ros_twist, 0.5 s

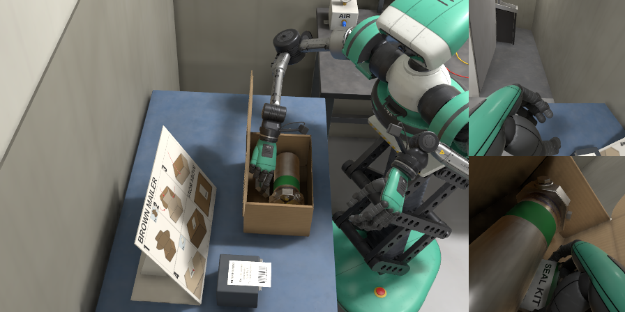R 476 -116 39, 17 -10 -98, 51 86 0, 54, tips 15 0 125, 15 93 125, 6 45 63, -10 43 56, -22 42 51. L 489 318 372, 70 -33 -63, -42 -91 0, 31, tips 15 -24 124, 21 -70 125, 4 -70 126, -12 -71 122, -27 -73 109. Base. Camera 1131 964 1433, -32 -62 -71, -89 45 1

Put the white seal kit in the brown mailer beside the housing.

right_twist: {linear: {x: 0.005, y: -0.003, z: -0.030}, angular: {x: 0.00, y: 0.00, z: 0.00}}
right_gripper: {position: 0.056}
right_thumb: {thumb_x: -0.002, thumb_y: -0.043, thumb_z: -0.001}
right_index: {index_x: -0.002, index_y: 0.040, index_z: -0.001}
right_middle: {middle_x: 0.000, middle_y: 0.000, middle_z: 0.000}
right_ring: {ring_x: 0.000, ring_y: 0.000, ring_z: 0.000}
right_little: {little_x: 0.000, little_y: 0.000, little_z: 0.000}
left_twist: {linear: {x: 0.000, y: 0.000, z: 0.000}, angular: {x: 0.00, y: 0.00, z: 0.00}}
left_gripper: {position: 0.031}
left_thumb: {thumb_x: 0.000, thumb_y: 0.000, thumb_z: 0.000}
left_index: {index_x: 0.000, index_y: 0.000, index_z: 0.000}
left_middle: {middle_x: 0.000, middle_y: 0.000, middle_z: 0.000}
left_ring: {ring_x: 0.000, ring_y: 0.000, ring_z: 0.000}
left_little: {little_x: 0.000, little_y: 0.000, little_z: 0.000}
cmd_vel: {linear: {x: 0.000, y: 0.000}, angular: {z: 0.000}}
